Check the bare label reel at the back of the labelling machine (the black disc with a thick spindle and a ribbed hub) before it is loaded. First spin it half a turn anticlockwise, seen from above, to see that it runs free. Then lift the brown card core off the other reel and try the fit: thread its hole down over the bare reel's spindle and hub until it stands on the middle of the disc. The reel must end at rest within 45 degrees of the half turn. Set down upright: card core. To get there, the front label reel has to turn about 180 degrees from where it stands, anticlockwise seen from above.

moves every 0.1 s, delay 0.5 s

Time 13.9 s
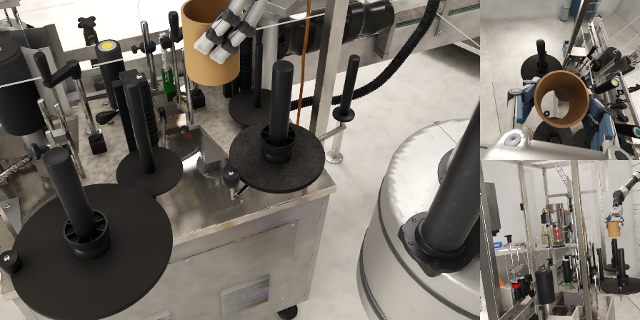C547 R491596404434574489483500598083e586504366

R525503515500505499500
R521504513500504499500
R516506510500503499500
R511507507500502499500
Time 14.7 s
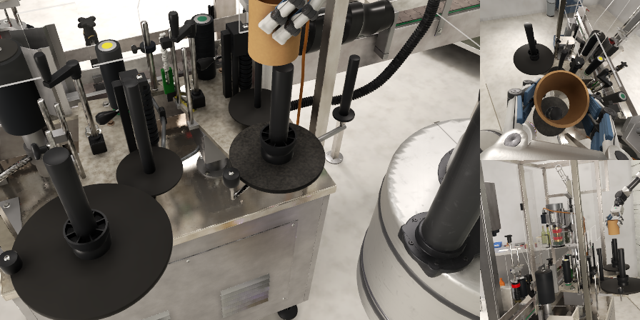C547 R515597417433574497496500600083e592504360

hold
R500501500
R500505500e500505499
R500511500e500512499
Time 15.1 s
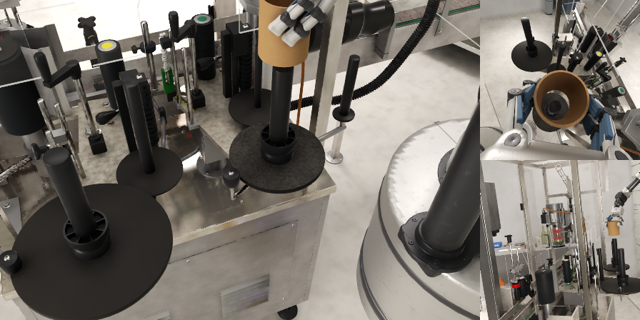C547 R518599419433575498498500600083e592504361

R500518500e501519499
R500523500e500522500
R500527500e499523502
R500528500e498522503
R500526500e499522502
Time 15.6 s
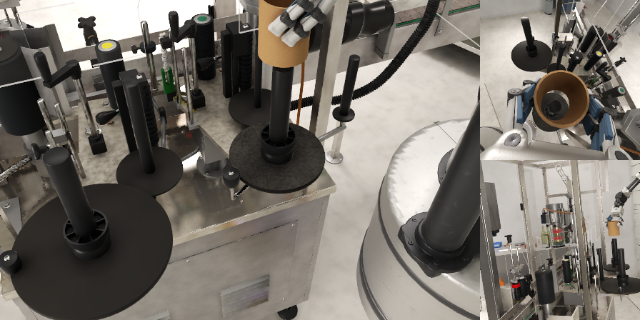C547 R518600419433575498498500600083e592504361

R500523500e500522500
R500522500e501522499
R500522500e500523499
R500523500e500523499
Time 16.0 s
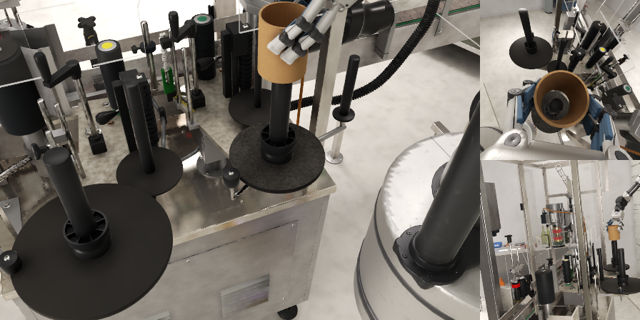C547 R518609419433575498498500600083e592513361

R500522500e501523499
R500522500e501523499
R500522500e501523499
R500523500e500523499
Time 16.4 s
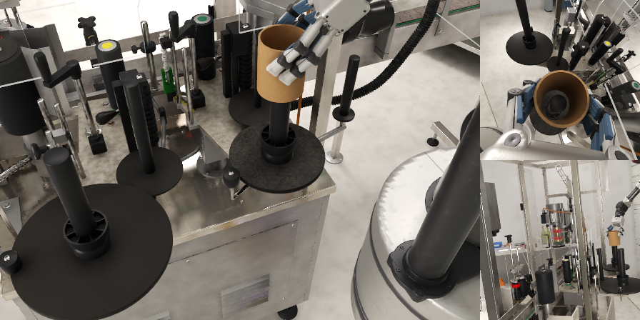C547 R518619419433575498498500600083e591522362

R500523500e500523499
R500523500e500523499
R500523500e501523499
R500522500e501523498
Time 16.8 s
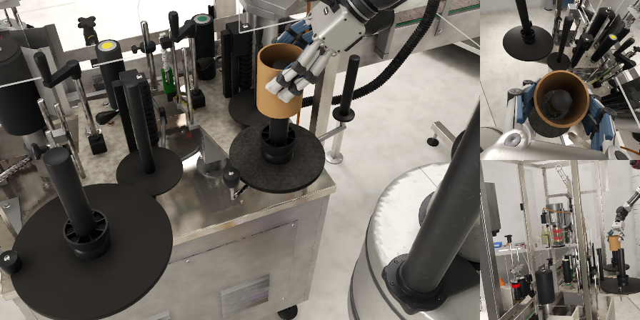C547 R518628419433575498498500600083e592531362

R500518500e502523496
R500512500e502518496
R500506500
hold
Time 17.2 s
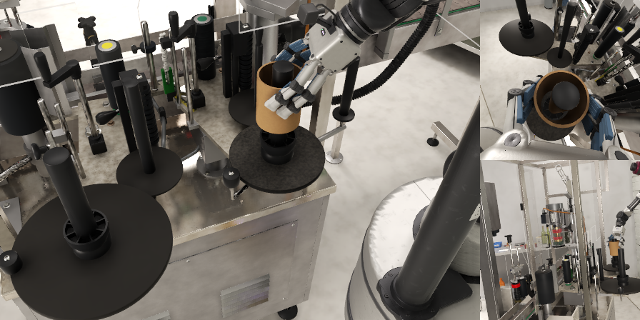C547 R518638419433575498498500600083e592540362

hold
R501502500
R502504500
R501506501
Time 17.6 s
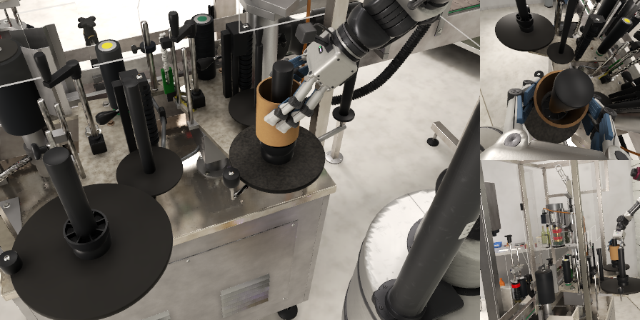C547 R518645419433575498498500600083e592550361

R500508501
R500510500
R501512499
R501515499
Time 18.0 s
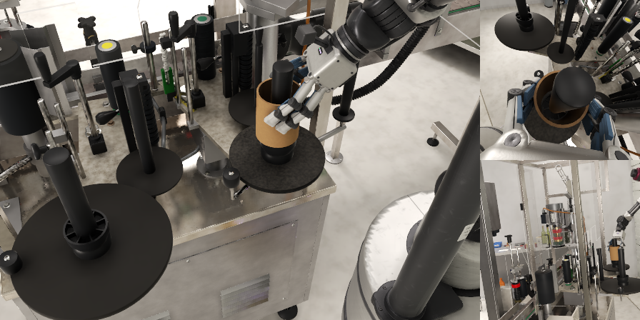C547 R518646419433575498498500600083e592550361

R500518500
R499520500
R500520500
R501516500
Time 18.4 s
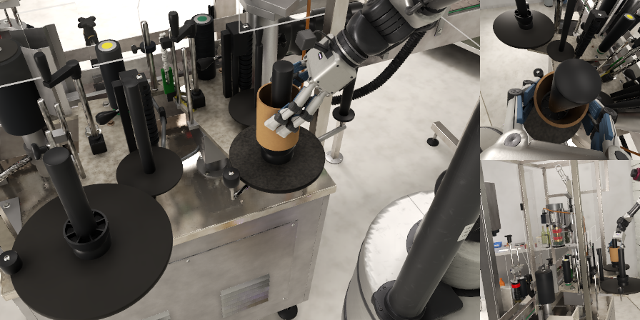C547 R518649419433575498498500600083e591550363

R500511500
R500507500
R500505499
R500504499500501500500
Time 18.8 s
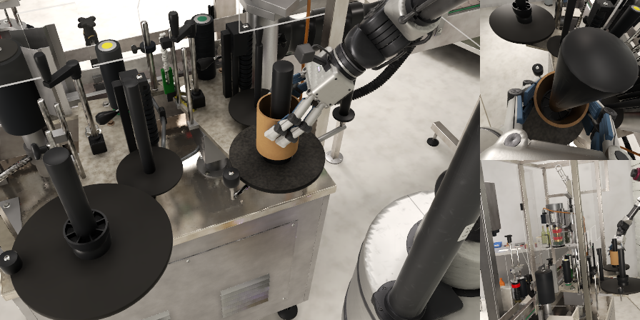C547 R518656419433575498498500600083e587550370

hold
hold
R500500500500500500500
hold
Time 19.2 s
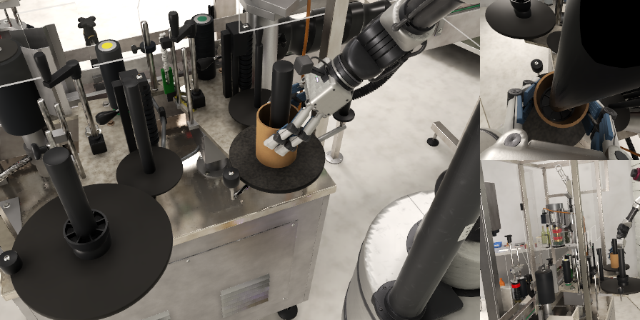C547 R518660419433574498497500600083e586551372

hold
hold
R500500500500500500523
hold
hold
